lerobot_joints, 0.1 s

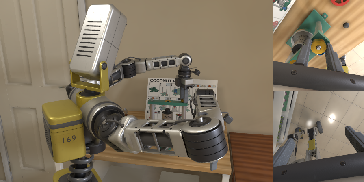R joints 132 69 -122 128 -74 88 -121, 330 -270 215, 0 0 -100, -7 -100 0, 110. L joints 102 22 -96 48 100 -96 -164, 592 207 232, -1 0 -100, -17 -99 0, 31. Torso joints 462. Base. Camera -223 -931 720, 41 86 -30, 90 -44 -3
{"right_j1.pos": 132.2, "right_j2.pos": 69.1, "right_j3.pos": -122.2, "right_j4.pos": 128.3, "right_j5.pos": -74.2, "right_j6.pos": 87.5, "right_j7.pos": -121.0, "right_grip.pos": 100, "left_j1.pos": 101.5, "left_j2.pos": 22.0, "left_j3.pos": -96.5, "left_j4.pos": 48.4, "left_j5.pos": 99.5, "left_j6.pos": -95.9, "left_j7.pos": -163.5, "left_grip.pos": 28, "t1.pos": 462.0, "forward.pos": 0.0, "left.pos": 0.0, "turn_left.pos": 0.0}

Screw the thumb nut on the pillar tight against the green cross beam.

{"right_j1.pos": 132.2, "right_j2.pos": 69.1, "right_j3.pos": -122.2, "right_j4.pos": 128.3, "right_j5.pos": -74.2, "right_j6.pos": 87.5, "right_j7.pos": -121.0, "right_grip.pos": 100, "left_j1.pos": 101.5, "left_j2.pos": 22.0, "left_j3.pos": -96.5, "left_j4.pos": 48.5, "left_j5.pos": 99.6, "left_j6.pos": -95.9, "left_j7.pos": -163.9, "left_grip.pos": 39, "t1.pos": 462.0, "forward.pos": 0.0, "left.pos": 0.0, "turn_left.pos": 0.0}
